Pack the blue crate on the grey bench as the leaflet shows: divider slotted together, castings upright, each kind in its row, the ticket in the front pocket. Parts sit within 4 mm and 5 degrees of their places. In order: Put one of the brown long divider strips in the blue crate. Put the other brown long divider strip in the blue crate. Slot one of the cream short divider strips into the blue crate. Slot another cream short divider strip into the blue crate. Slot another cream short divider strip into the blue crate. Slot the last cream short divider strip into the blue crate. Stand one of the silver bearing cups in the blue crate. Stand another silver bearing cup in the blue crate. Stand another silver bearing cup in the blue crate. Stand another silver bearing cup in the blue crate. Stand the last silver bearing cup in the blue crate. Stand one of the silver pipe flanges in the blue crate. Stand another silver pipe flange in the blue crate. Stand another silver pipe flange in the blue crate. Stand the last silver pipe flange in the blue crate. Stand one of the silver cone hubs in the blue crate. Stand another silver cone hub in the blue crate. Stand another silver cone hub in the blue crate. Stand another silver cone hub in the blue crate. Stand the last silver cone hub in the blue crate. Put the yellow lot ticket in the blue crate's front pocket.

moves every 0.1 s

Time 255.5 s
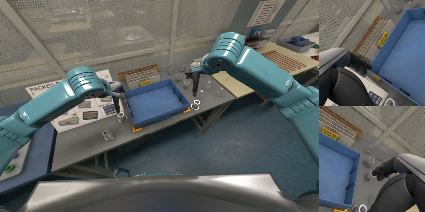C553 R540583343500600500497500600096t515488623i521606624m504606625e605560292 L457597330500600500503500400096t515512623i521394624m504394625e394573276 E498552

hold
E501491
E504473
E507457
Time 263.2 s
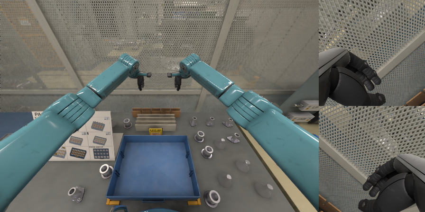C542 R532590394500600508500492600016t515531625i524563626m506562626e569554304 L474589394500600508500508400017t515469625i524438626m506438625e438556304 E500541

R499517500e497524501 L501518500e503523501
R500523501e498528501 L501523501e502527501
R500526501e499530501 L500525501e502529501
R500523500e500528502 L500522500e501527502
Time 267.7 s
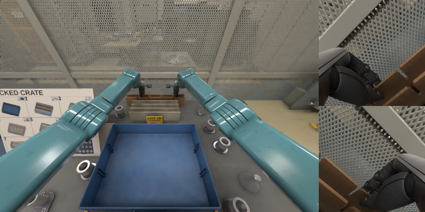C542 R531605396500600508500492600001t515537625i524553626m506553626e555559300 L473606396500600508500508400002t515463625i524446626m506446626e449561300 E500541

Rt502520492i497492496m499493495 Lt501485495i498508498m500503498
Rt502521491i498492496m499492496 Lt502478492i497510497m499506496
R501498500i498492496 L500498500t502478491i497512495m499508495
R501484500i499492496m500493497 L500485500m499509495
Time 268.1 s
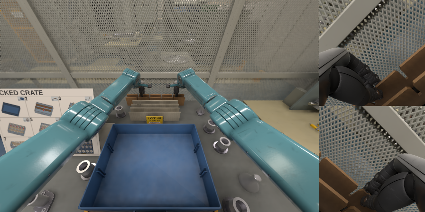C542 R531606396500600508500492600000t515538624i523551626m506552625e555559300 L473606396500600508500508400000t515460625i524447626m506446625e449561300 E500541

R500468500i498493496m500494497 L500468500i496512495
R500455499 L499455499
R500450496 L500450497
R500458485 L500458486
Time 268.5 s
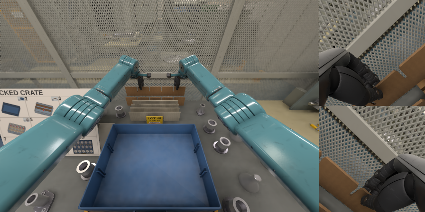C542 R531588396500600508500492600000t515539624i523553626m506553625e558554301 L473588396500600508500508400000t515460624i523447626m506446625e447555301 E500541

R501471472 L500471472
R501486460e534529493 L500486459
R501496451e534532490 L500496451e470533489
R501502445 L500501446
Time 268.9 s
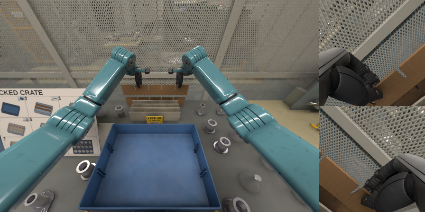C542 R531580380500600509500491600000t515539624i523553626m506553625e571565298 L474580380500600509500509400000t515460624i523447626m506446625e436566298 E500541

R501501443 L500502443
R501501442 L500502442
R501501442 L500502442
R501502442 L500501442
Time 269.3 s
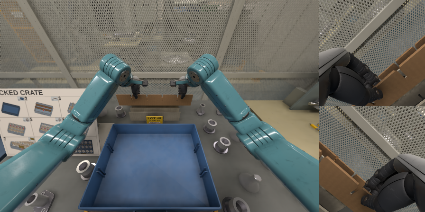C542 R532580355500600509500491600000t515539624i523553626m506553625e580576292 L474580355500600509500509400000t515460624i523447626m506446625e427578291 E500541

R501501442e516511489 L500501442e490514489
R501501442e521501492 L501500443e475495495
R500501443e531482498 L501501443499500501500e458470502
R500501445e536464502 L500501444e457456504
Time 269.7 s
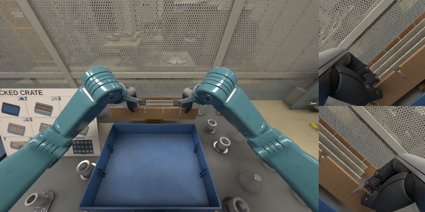C542 R532580330500600509500491600000t515539624i523553626m506553625e590576288 L474579331500600510500510400000t515460624i523447626m506446625e416576289 E500541

R501501448e532457503 L500502447e467454504
R501506461498500500500e521468502 L500506461e479466502
R501511477e512483500 L499512477e488482500
R501510490e507493499 L499510491e494493499
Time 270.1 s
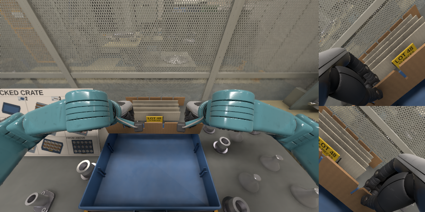C542 R532582314500600509500491600000t515539624i523553626m506553625e600563289 L474582314500600510499510400000t515460624i523447626m506446625e406562290 E500541

hold
hold
L499501500
hold
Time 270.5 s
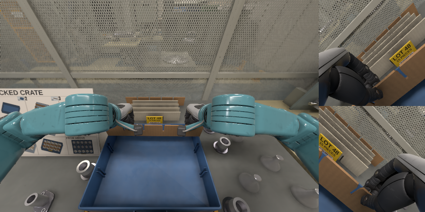C542 R532583313500600508500492600000t516540624i523553626m506553625e601562289 L474583313500600509499509400000t515460624i523447626m506446625e405562289 E500541

B493500500
Rt501518493i498490496m499492496 B479500500
Lt501480492i498513495 B464501500
B453501500
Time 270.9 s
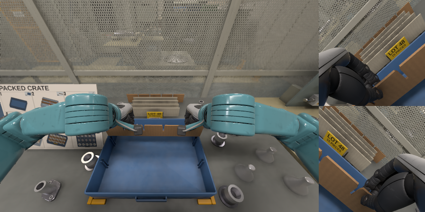C542 R532583313500600508500492600000t515539624i524553626m506553625e601562291 L474583313500600508499508400000t515460624i524447626m506446625e405562292 E500541

B450501500
B454501500
B464501500
B478500500
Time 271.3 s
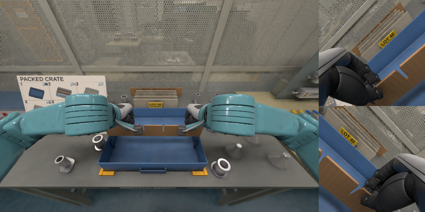C542 R532583313500600508500492600000t515539624i524553626m506553625e601562291 L474583313500600509499509400000t515460624i525447626m506446625e405562292 E500541

hold
hold
hold
hold
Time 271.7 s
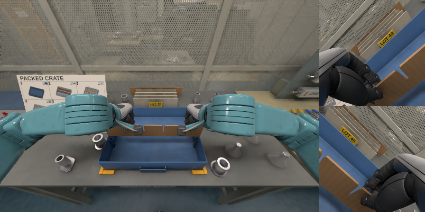C542 R532583312500600508500492600000t515539624i524553626m506553625e601562288 L474583313500600508500508400000t515460624i525447626m506446625e405562289 E500541

hold
hold
hold
R499497500501500498500 L499502499501500498500
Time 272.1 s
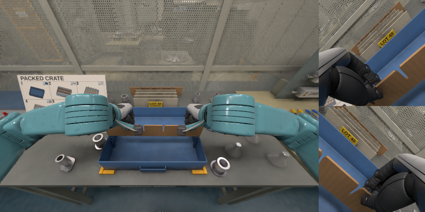C542 R532583312500600508500492600000t515539624i524553626m506553625e601562289 L474583313500600509500509400000t515460624i525447626m506446625e405562289 E500541

R499496499501499496500e495490506 L499504498501499496500e491499495
R498500500501499497500e498489504 L498507499501499497500e490496495
R498505500e501493501 L498508500e492496496
R498508500e502497500 L498507500e493496497
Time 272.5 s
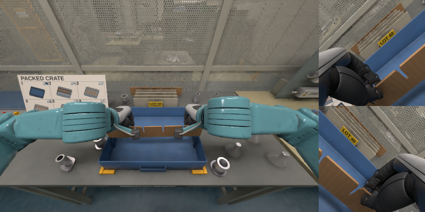C542 R531583312504599510499490600000t515539624i524553626m506553625e600559290 L474585312503599510501510401000t515460625i525447626m506446625e402561288 E500541

R498509500500500501500e503498499 L497506500500500501500e495494498
R499510501500500503500e507499496 L499505500499500502500e499493501
R502511501499500503500e510499494 L501505501499500503500e503493504
R503512500499500502500e509500494 L502508501e502496503
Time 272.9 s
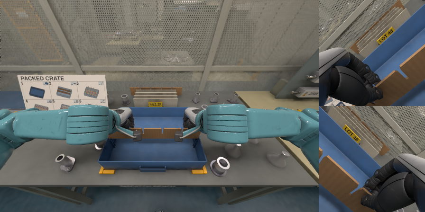C542 R531588312501600509499491600000t515539624i524553626m506553625e602558289 L473588312500600510500510400000t515460625i525447626m506446625e401558288 E500541

R502514500e507501495 L502513500500500501500e500499500
R501519500e506506495 L501519500e498500498
R501524500e504511494 L500525500e497505497
R501527500e504514494 L500527501
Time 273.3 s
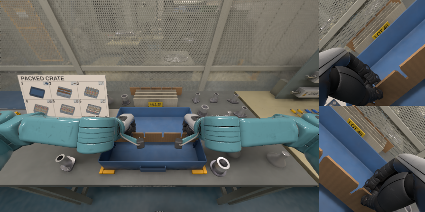C542 R532596312501600509499491600000t515539624i524553626m506553625e604561287 L474596312500600510500510400000t515460625i525447626m506446625e401559288 E500541

R500527501e503514493 L500527501
R500525500e502513494 L499525500
R500521500e502510495 L499522500
R500513500 L500514500
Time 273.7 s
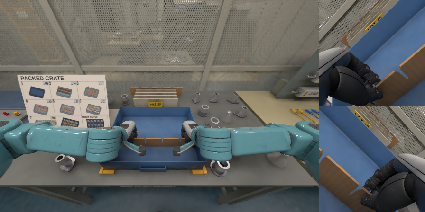C542 R532606312501600509499491600000t515539624i524553626m506553625e605566285 L474606312500600510500510400000t515460625i525447626m506446625e400564286 E500541

L500505500
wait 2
Rt500514495i498493497m500494497 Lt501485494i497510496m500506497
Rt500505498i499498499m500498499 L500500500t500495498i499503499m500502499
Rt500499500i500501500m500501500 Lt500501500i500499500m500499500
Rt500499500i500501500 Lt500501500i500499500m500499500
Rt500498500i500502500m500502500 Lt500501500i500498500m500498500
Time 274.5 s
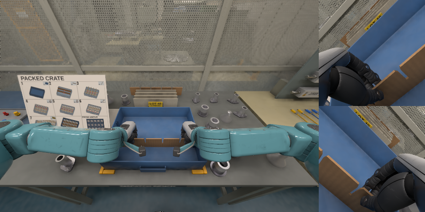C542 R532606312501600509499491600002t515538624i524555626m506555625e605566285 L474606312500600510500510400003t515462625i525445626m506445625e400564285 E500541

R500500500t500498500i500502500m500502500 Lt500502500i500498500m500498500
Rt500494500i500507500m500506500 Lt500505500i500491500m500494500
R500497500m500506500 L500498501t500507500m500493500
R500485500m500505500 L500486500t500505500i499494499m500496500
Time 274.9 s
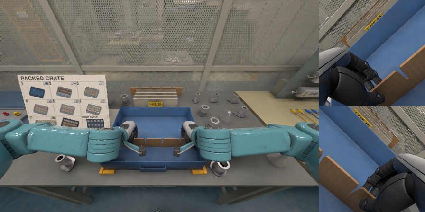C542 R532605312501600509499491600014t515532624i524561626m506561625e605566285 L474605312500600510500510400015t515468625i525438626m506438625e400564285 E500541

R500472502 L500472501i499499499
R500465508 L500465508
R500465518 L500465519
R500477536e499482506 L500477536e501482505
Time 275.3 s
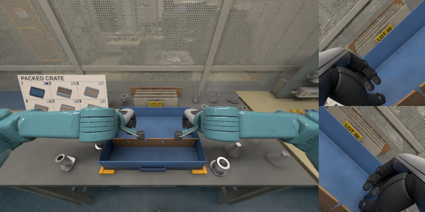C542 R532591318501600509499491600015t515532624i524562626m506562625e604560287 L474591318500600510500510400017t515469625i524437625m506438625e401558288 E500541

R500490551500501501500e498488504 L501490551e503488505
R501498559e495494505 L500498559499500500500e506494505
R501500562e490496507 L500500562e510497507
R500500562 L500500562e515497509
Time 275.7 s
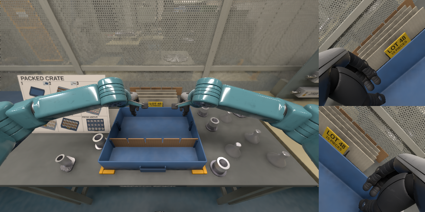C542 R532590343500600508500492600016t515532624i524562626m506562625e602556290 L474590343500600508500508400017t515469625i524437625m506438625e404554291 E500541

R500500562 L500500562e519497511
R501501562 L500501562e523497512
R501501562 L500501562501501500500
R501500560501500500500 L500501560
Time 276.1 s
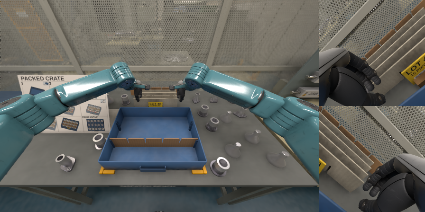C542 R532590370500600508500492600016t515532624i524562626m506562625e591554295 L474590370500600507500507400017t515469625i524437625m506438625e414552296 E500541

R501500556 L500501555501500500500
R500501547501501500500 L500501547
R500501535 L500501536501500500500
R500500520 L500501520
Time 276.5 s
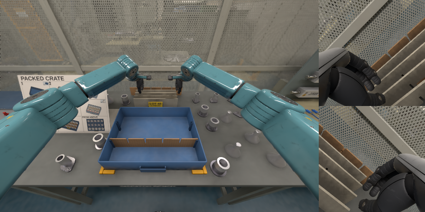C542 R532590387500600507501493600016t515532624i524562626m506562625e576551300 L474590388500600507500507400017t515469625i524437625m506438625e430550301 E500541

hold
R500501501
hold
hold
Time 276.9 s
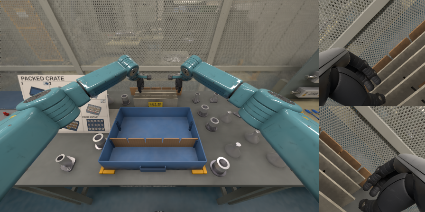C542 R532590388500600508501492600016t515532624i524562626m506562625e575551301 L474590388500600508500508400017t515469625i524437625m506438625e431550301 E500541

hold
L500500501
R500501501
L500500501
hold
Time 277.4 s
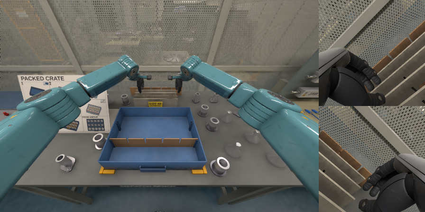C542 R532590389500600508501492600016t515532624i524562626m506562625e574551301 L474590389500600508500508400017t515469625i524437625m506438625e432550301 E500541

hold
hold
B505500500
B517500500
B532500500
